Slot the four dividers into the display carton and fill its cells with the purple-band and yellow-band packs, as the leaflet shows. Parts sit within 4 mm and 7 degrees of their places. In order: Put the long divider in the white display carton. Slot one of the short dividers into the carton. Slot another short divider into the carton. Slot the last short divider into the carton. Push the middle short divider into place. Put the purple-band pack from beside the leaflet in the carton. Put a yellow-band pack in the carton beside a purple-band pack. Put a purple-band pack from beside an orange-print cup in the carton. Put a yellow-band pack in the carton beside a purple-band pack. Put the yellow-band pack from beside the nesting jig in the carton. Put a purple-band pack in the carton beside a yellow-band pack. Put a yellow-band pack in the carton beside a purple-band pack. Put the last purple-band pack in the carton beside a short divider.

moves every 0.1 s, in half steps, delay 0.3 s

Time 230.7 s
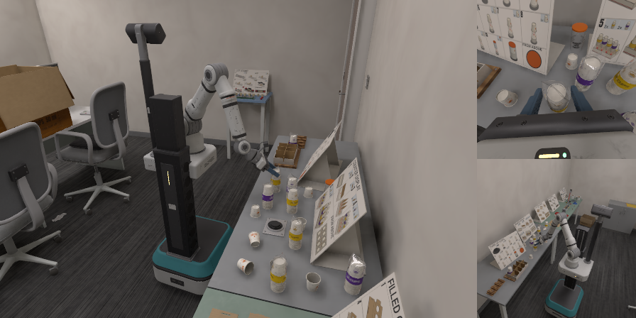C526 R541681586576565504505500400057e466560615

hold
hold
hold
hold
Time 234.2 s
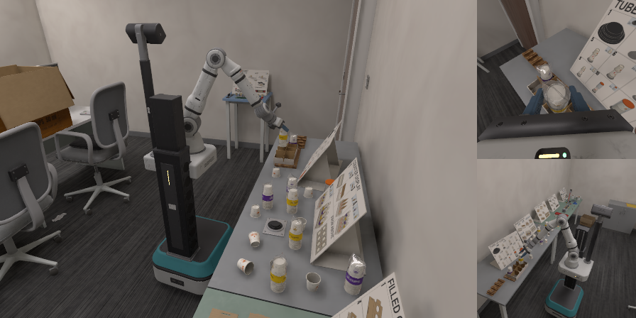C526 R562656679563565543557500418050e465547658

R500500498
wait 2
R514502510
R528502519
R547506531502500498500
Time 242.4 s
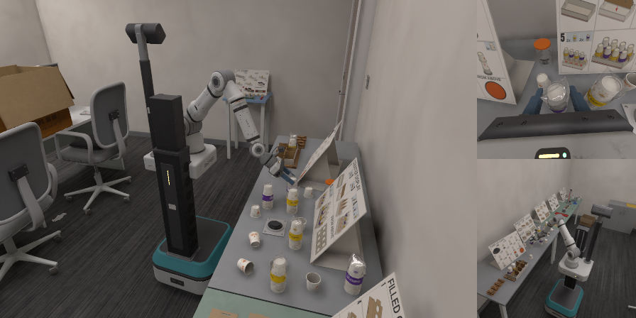C526 R558681565575563482478499403051e475567612

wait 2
R500486500
R500468500
R498444504
R498428510500498500500
R501428526500494500500
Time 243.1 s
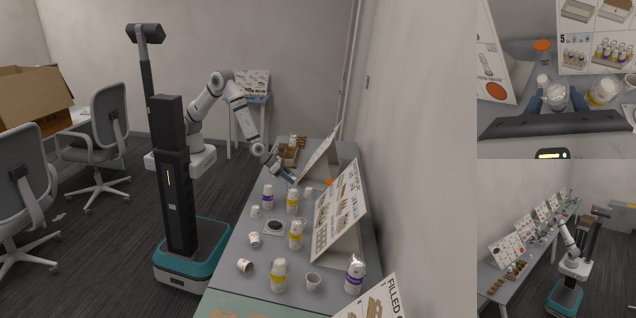C526 R558679565575563482477499403051e474567612

R501442544500488500500
R501462568500484500500
R502480586502480500500
R502490594500476500500
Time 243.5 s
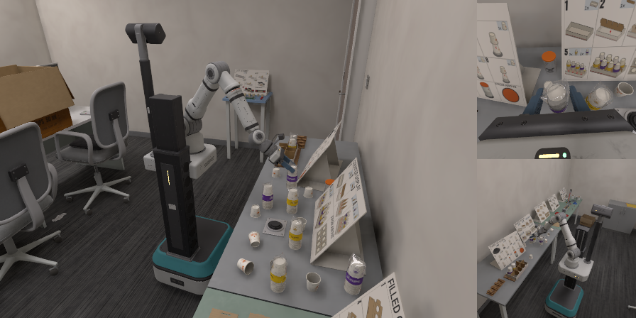C526 R558664569576563484480499402051e468559619

R500494594500476500500
R500494596500476500500
R500492596502476500500
R500494596502476500500
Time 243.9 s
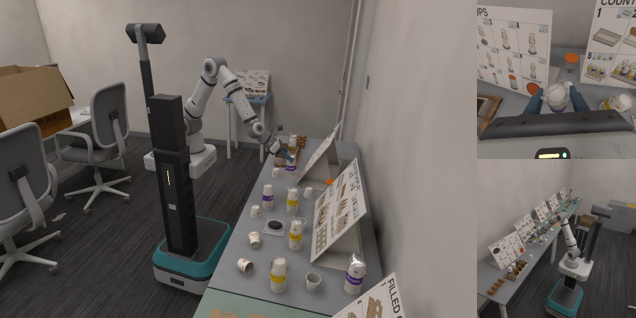C526 R559660590577563498498499400051e464553628

R500492596500478500500
R498494596500478500500
R498492596500476500500
R498492594500476500500
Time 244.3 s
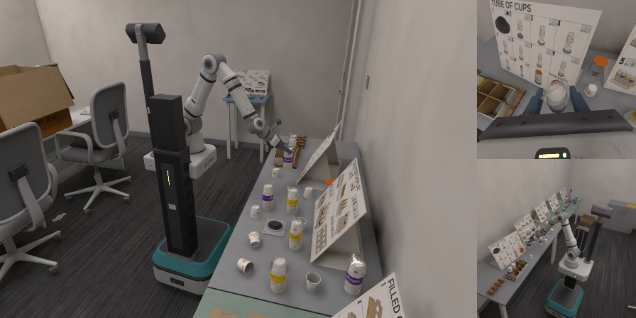C526 R559658611577563511515499401051e463550635

R498492596502476500500
R498492596502476500500
R498494594500476500500
R498494594500478500500
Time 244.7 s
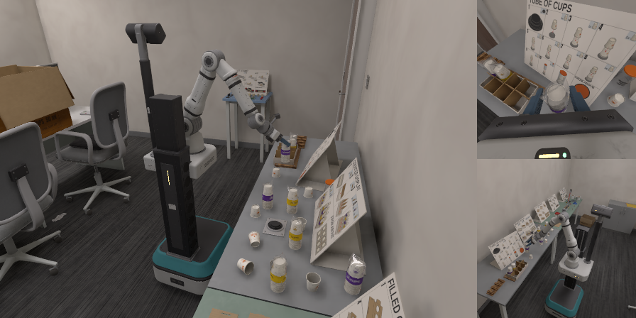C526 R558657632574563524532499405051e462547642

R498492594500478500500
R498492588500478500500
R498494576502480500500
R499496556502486500500
